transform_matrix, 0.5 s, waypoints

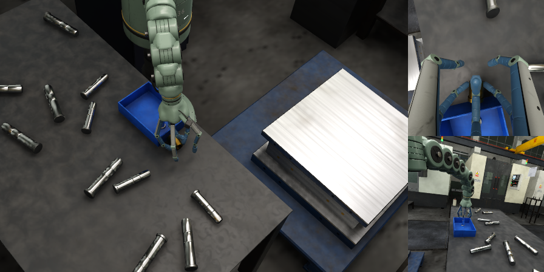R 582 -418 23, 26 -5 -97, -89 -41 -21, 67, tips 0 -56 191, 53 -17 191, 14 19 191, 23 -32 116, -21 -7 191. Camera 1151 -1016 1330, -34 44 -83, 70 71 9
matrix: 0.388 -0.886 0.256 0.582 -0.909 -0.413 -0.053 -0.418 0.153 -0.212 -0.965 0.023; gripper: 0.067; thumb: 0.000 -0.056 0.191; index: 0.053 -0.017 0.191; middle: 0.014 0.019 0.191; ring: 0.023 -0.032 0.116; little: -0.021 -0.007 0.191

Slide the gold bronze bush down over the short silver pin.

matrix: 0.277 -0.894 0.353 0.593 -0.926 -0.347 -0.151 -0.418 0.257 -0.285 -0.923 0.051; gripper: 0.052; middle: 0.006 0.008 0.187; ring: 0.023 -0.032 0.117; little: -0.008 -0.003 0.187
